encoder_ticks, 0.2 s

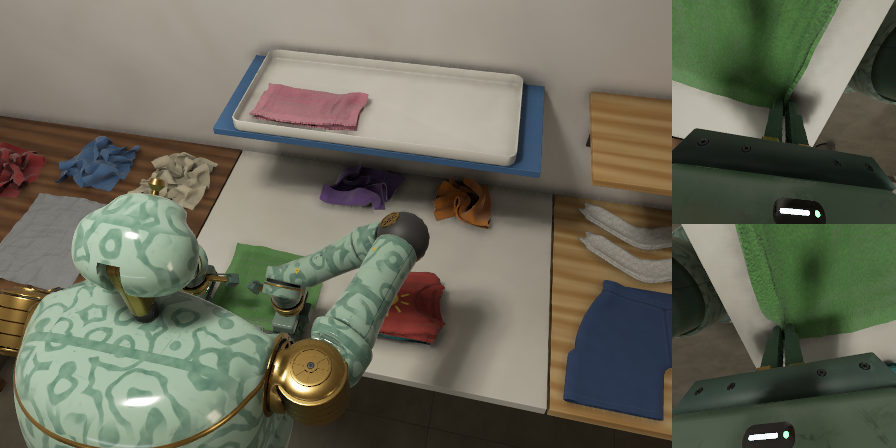R joints 101 19 -129 117 -131 66 -2, 370 -89 15, 10 0 -100, 100 -1 10, 5. L joints 38 30 -57 119 87 -132 23, 376 128 15, 9 0 -100, -100 -1 -9, 6. Torso joints 317. Base. Camera -329 -408 1217, 64 19 -74, 24 -97 -4
3195,2264,580,3378,554,2802,2027,5,2481,2390,1403,3401,3035,544,2315,6,317,0,0,2048

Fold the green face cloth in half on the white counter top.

3204,2266,585,3375,575,2804,2009,6,2493,2390,1402,3398,3051,536,2322,6,316,0,0,2048
